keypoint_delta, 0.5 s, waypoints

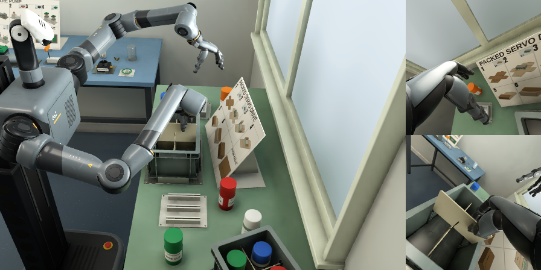R -40 848 1148, -3 100 6, -16 -7 98, 0, tips 17 41 123, 24 55 125, 6 53 124, -13 51 121. L 56 720 1401, 0 100 1, -90 0 -43, 96, tips 17 13 122, 29 -106 123, 6 -107 125, -18 -107 121. Base. Camera 1894, 3 61 79, 100 -4 0

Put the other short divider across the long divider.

R500552500499500501499500501t505534481i498476488m500493496r500495497 L500500500 B500500500
